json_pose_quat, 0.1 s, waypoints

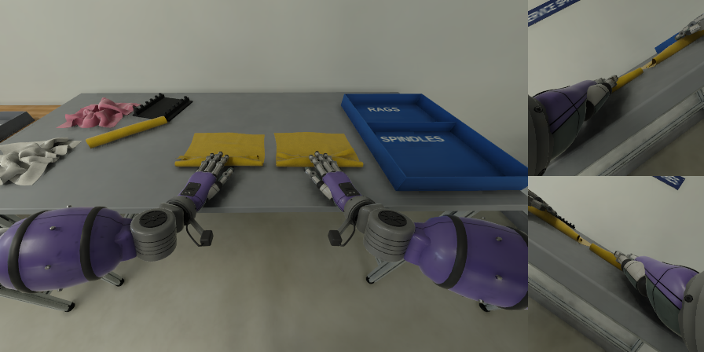R 529 -154 823, 51 17 -84, 83 14 54, 29, tips 55 104 74, 27 144 96, 4 154 102, -18 145 97. L 529 127 822, 51 -18 -84, -83 14 -54, 30, tips 56 -104 75, 27 -144 96, 4 -153 102, -18 -145 97. Base. Head 0 46. Camera 187 0 1239, 70 0 -72, 0 -100 0
{"right": {"position": [0.529, -0.154, 0.823], "rotation": [0.149, 0.610, 0.740, 0.241], "gripper": 0.029, "thumb": [0.055, 0.104, 0.074], "index": [0.027, 0.144, 0.096], "middle": [0.004, 0.154, 0.102], "ring": [-0.018, 0.145, 0.097]}, "left": {"position": [0.529, 0.127, 0.822], "rotation": [0.147, -0.608, 0.742, -0.242], "gripper": 0.030, "thumb": [0.056, -0.104, 0.075], "index": [0.027, -0.144, 0.096], "middle": [0.004, -0.153, 0.102], "ring": [-0.018, -0.145, 0.097]}, "base": [0.000, 0.000, 0.000], "head": [0.000, 0.800]}

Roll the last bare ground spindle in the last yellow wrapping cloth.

{"right": {"position": [0.533, -0.154, 0.819], "rotation": [0.143, 0.612, 0.742, 0.234], "gripper": 0.030, "ring": [-0.017, 0.139, 0.104]}, "left": {"position": [0.533, 0.127, 0.819], "rotation": [0.141, -0.608, 0.745, -0.235], "middle": [0.004, -0.154, 0.102], "ring": [-0.017, -0.138, 0.104]}, "head": [0.000, 0.798]}
